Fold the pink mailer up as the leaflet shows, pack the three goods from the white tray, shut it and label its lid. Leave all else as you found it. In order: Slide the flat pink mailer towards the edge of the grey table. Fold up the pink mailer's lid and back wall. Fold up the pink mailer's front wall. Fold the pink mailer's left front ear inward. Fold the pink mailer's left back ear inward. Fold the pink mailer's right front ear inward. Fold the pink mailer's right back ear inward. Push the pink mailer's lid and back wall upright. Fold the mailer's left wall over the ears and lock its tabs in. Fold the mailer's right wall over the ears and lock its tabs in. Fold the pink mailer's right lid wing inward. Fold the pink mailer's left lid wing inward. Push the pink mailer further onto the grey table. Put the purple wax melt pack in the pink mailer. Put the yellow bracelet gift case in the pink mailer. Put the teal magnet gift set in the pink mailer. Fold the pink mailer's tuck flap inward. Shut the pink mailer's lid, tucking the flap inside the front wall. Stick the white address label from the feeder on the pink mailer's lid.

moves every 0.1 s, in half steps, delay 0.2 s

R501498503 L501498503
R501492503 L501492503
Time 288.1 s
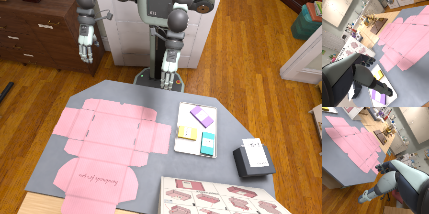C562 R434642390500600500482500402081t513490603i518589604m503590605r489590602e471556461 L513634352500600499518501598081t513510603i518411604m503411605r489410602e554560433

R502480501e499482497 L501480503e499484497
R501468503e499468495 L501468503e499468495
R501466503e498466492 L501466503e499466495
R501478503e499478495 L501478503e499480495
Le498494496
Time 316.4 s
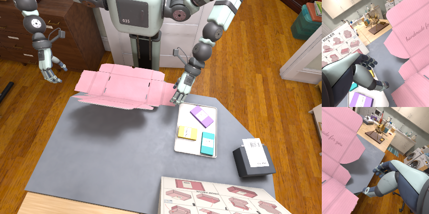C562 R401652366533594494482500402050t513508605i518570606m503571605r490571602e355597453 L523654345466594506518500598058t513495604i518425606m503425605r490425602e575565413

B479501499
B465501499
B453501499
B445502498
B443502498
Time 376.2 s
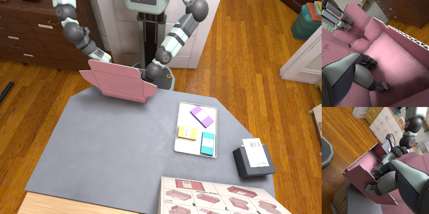C562 R444661386486599503596514478007t514519604i517536601m504541603r490541602e415576448 L478688371499600499600501496061t514499604i518425605m504425605r489424602e543605414

R490538501510500543500t501515495i499489496
R482542503510500535500t501517495i499489494m500496499 L505526503
R486530501506500517500
hold
R496506500500500500500
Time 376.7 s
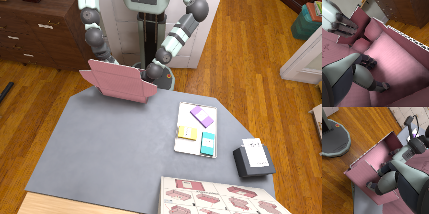C562 R445667385452587511585550481000t514523603i517534602m504534603r490538602e437577444 L478688371499600499600501496061t513499604i518425605m504425605r489424602e543605414

R497506501
hold
R497502501499500495500t501512497i499493496m501498498
R495494501497500485500t500503499i500498499m500499499
R489484503496500475500t500499500i500501500m500501500
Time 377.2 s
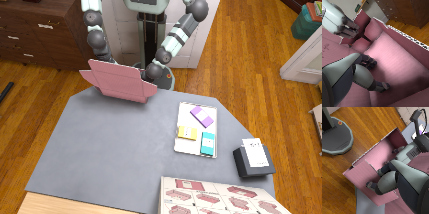C562 R444668386449585511583552481000t514523603i517534602m503534603r490538602e438578444 L478688371499600499600501496062t514499604i518425605m504425605r489424602e543605414

R481478505495498469500r500501500
R475476507495498469500t500499500i500501500m500501500r500502500
R473472503494500467500i500501501m500502500
R469468501491500463500t500497500i500503501m499504500r500505500
R459466500492500458500t500493500i500512502m499510501r500510500
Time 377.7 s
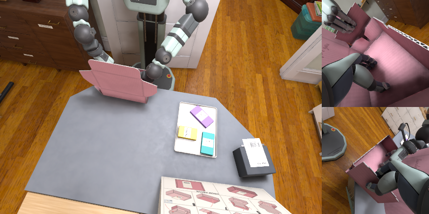C562 R442664386465593507591536480002t513521603i517535602m503535603r490538602e425574447 L478688371499600499600501496062t514499604i518425605m504425605r489424602e543605414

R448470498492500454500t500491501i500518502m499519503r500514501
R442480501489500450500t500490501i500519502m500521502r500521501
R440492507489500447500t499490501i500517501m501520501r500514500
R438500511488500445500t499489500i500517500r500514499
R434506515489504443500t500488500i501516500m501514500r500510499
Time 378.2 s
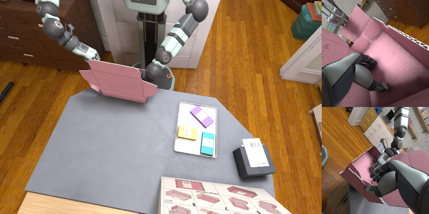C562 R430655387508600498597491479027t513512604i517551605m502552606r490553603e398581454 L478688371499600499600501496062t514499604i518425605m504425605r489424602e543605414

R428514521489512447500t500488500i500515500m500513500r500512500
R426526529488522452500t500493500r500511500
R430542538492528454500t500498500i500505500r500507500
R435560546495534456500
R447574548500538463500t500502500
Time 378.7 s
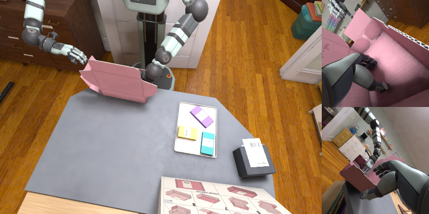C562 R414656391551585486582447477063t513497604i517573606m503572606r490571602e374608467 L477688371499600499600501496062t514499604i518425605m504425605r489424602e543605414

R464584544503536470500t500503500
R489586531507526479500t500503500
R518572513509514492500t500503500
R551534495509506505500t500503500e498484496
R567498488511500513500t500503500e494448494
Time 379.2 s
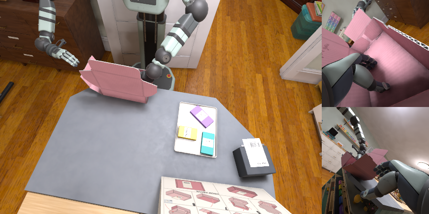C562 R399677403569563464546423455064t513499604i518575606m503575605r489576602e367631482 L477688371499600499600501496062t514500604i518425605m504426605r489424602e543605414

R558480492509500512500e494446499
R543474493507502508500
R533472491506502506500
R530470487502498504500
R532474477488484500500
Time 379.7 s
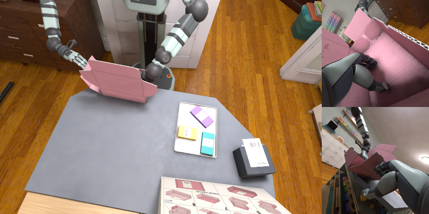C562 R412678401564569467549430449061t513502604i518575606m503575605r489576602e366622481 L477688371499600499600501496062t514499604i518425605m504425605r489424602e543605414

R533478466479470497500
R534484457479466497500
R537486455484466500500
R544486456490468506500
R549488459495472509500
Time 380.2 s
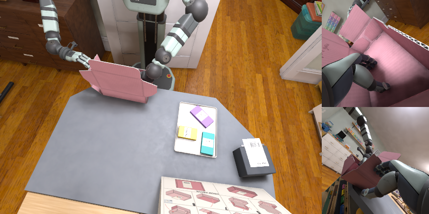C562 R421671394569566471558426466060t513502604i518575606m503575605r489576602e370623471 L477688371499600499600501496062t514499604i518425605m504426605r489424602e543605414

R552494470499480513500
R554502478503486515500
R553508484503494515500i500501500
R551518488504498521500
R544530491508500534500
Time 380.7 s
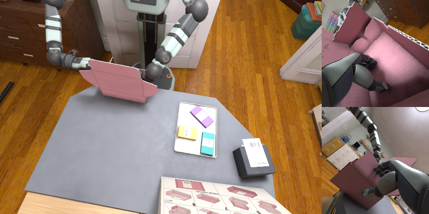C562 R434669385568572485570430484060t513502604i518575606m503575605r489576602e381625456 L477688371499600499600501496062t514499604i518425605m504426605r489424602e543605414

R532534493508502539500
R516522496505500524500
R504510498502500508500i500499500
Rm501500500
hold
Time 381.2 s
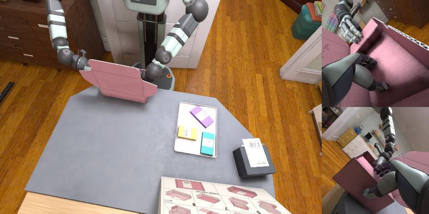C562 R444675383548587489585450482061t513502604i518576605m503576605r489576602e389612449 L478688371499600499600501496062t514499604i518424605m504425605r489424602e543605414

Rt500501500i500501500
R504504493501504510500t500504500r500497500
R507508488504508525500t500506500r500496500
R509512484503510534500m499500500r500495500
R507514483504512537500t500505500r500495500
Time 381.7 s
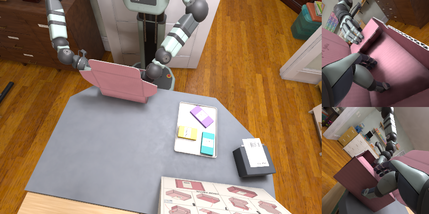C562 R444676383545588489586453480061t513503604i518577605m504577605r489575602e389610449 L477688371499600499600501496062t514499604i518425605m504425605r489424602e543605414

R502514488503510534500t500505500r500501500
R499514490499506530500t500507500i500496500m500498500r500499500e530466492
R496516491496504528500
R496516491495504525500t500505500i500495500m500496500
R494516490495502520500t500505500i500495500m500495500r500498500
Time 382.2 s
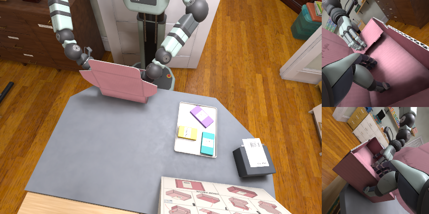C562 R444679380515598488594482472054t513510604i518577605m503577605r490573602e399597445 L478688371499600499600501496062t514499604i518424605m504425605r489424602e543605414

R492514486496502516500t500505499
R491514483495502513500t500505499i500495500m500496500
R491512483494502510500t500505499i499495500m500496500
R493508489494500506500r500499500
R493504496498500503500t499503500i499495500m500496500
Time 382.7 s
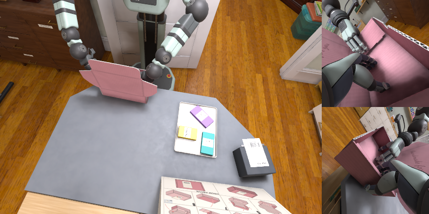C562 R442683376497598482595497470042t514517604i518572605m503572605r490571602e405593443 L478688371499600499600501496062t514499604i518424605m504425605r489424602e543605414

R494500499t499503500
R496498500i500496500m500497500r500499500
R494498499t500503500i500495500m500496500
R496498500
Rr500499500
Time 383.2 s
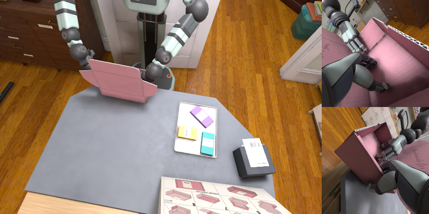C562 R440683375494598480595500470035t513522604i517569605m504569605r490570602e406593443 L478688371499600499600501496062t514499604i518424605m504425605r489424602e543605414

Rt500502499i500495499m500496499
Rm500496499 L500500500500500500500
Rt500502500r500499500
Rt500502500m500497500
Rt500504499i500497500r500499500
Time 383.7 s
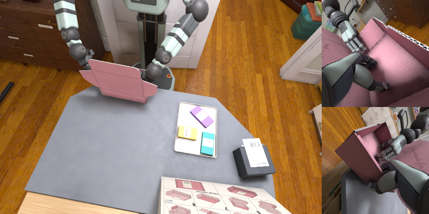C562 R439683375494598481595500470029t513524603i517565605m504566605r490569602e406593443 L478688371500600499600500496061t513498604i518424605m504425605r489424602e543604414

Rt500506499i500496500m500497500r500498500 L502502504
Rt501507499i500495500
Rt501508498i500494499m500496499 L504512505
Rt501510497i500494499m500495499r500498500 L509526508503500499500
R502498504t501511497i500493499m500495499 L511528509t500499501
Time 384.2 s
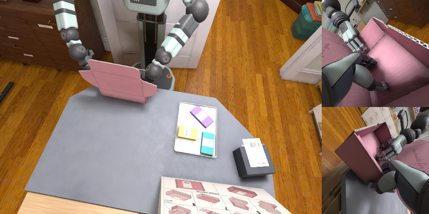C562 R439683375494598481595500470026t513525603i518563605m504564605r490567602e406592443 L477688370499600499600501496060t512497604i518424605m504425605r489424602e543604414

R502498504t502512496r500498500 Lm500499500
R501496503t502513496i500493499r500497499
R499494502t502514496i500492499m500495499
R499494502t502514495i500491498m500494499r500497500
R499492502t502515495i499489498m500493499
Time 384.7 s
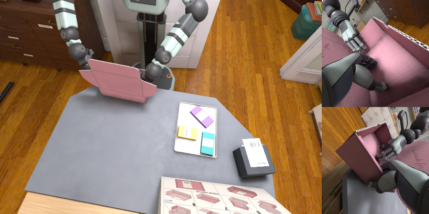C562 R439683376494598480595500470022t513527603i518562605m503562605r490564602e405592444 L477688371499600499600501496060t512497604i518424605m504425605r489424602e543604414

Rt502516494i499488497m500492498r500498500
R500494500t502517493i499488497r500497500
R498494499t503518492i500487497m500491497
Rt503519492i500486497
Rt503520491r500497499
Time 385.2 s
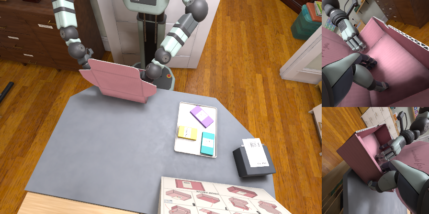C562 R439682376494598481595500470020t513529603i517561605m503562605r490561602e405591444 L477688371500600499600500496060t512497604i518424605m504425605r489424602e543604414

hold
Rt503523490i499484496m501490497r500496499
hold
Rt503525488i499483495m500489497
hold
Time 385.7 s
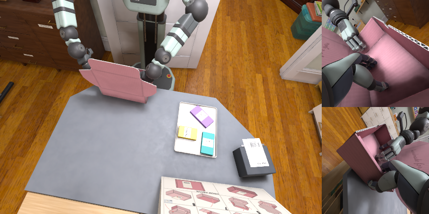C562 R438682376494598481595500470019t513529603i518560605m503561605r490561602e405591444 L477688371500600499600500496060t512497604i518424605m504425605r489424602e543604414

R500496500t503526487i500483495m500489497
R500496500
R500496500t503525487i500485495m501491497r500497500
R501496498
R503496499t503522488i499488496m500493498r500497500
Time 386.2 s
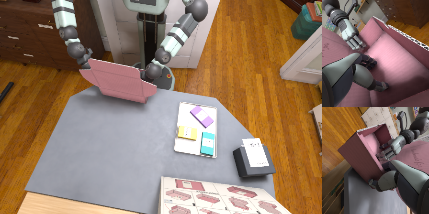C562 R438682376494598481595500470011t513533602i517555604m503557605r490558601e405591444 L477688371500600499600500496060t512497604i518424605m504425605r489424602e543604414

R500498500
hold
R498498499t503523487i500487495m500492497r500497499
R498498499
R497500498
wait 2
R499500502483502506500
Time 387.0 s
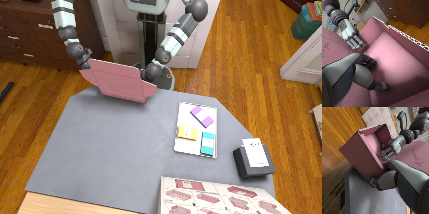C562 R437682376494598480595500470004t514536602i518552604m503554604r490555601e404592444 L477688371500600499600500496060t511497604i518424605m504425605r489424602e543604414

R498500503468502512500t501518491i499489496
R500500504463502513500t501514494i500491498m500494498r500498500
R498502503460502514500t501512495i500493498
R498502503460500514500t501510496i500494498m500495498
R498506503463500513500t500509496i499494498
